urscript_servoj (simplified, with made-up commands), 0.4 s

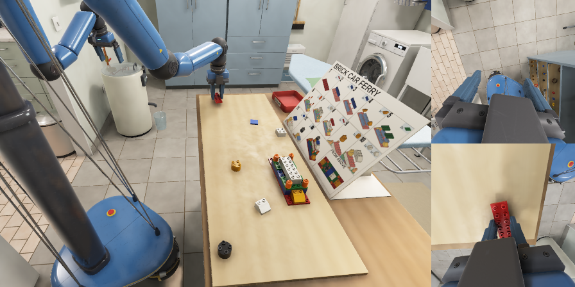R joints -1 27 68 0 -94 133, 598 -207 42, 0 0 -100, -74 67 0, 31. L joints 15 -3 129 0 -114 5, 413 305 159, 20 5 -98, 34 -94 2, 94. Torso joints 780. Base. Camera -226 -781 531, 65 45 -61, 59 -81 2
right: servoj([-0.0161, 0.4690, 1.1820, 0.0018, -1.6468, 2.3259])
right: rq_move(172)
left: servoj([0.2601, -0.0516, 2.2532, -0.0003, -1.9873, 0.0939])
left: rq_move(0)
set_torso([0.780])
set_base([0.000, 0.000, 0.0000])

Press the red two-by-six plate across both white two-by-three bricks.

right: servoj([0.1816, 0.3484, 1.5483, 0.0034, -1.9005, 2.1528])
right: rq_move(255)
left: servoj([0.2602, -0.0500, 2.2508, -0.0001, -1.9871, 0.0939])
set_base([0.000, 0.000, -0.0002])
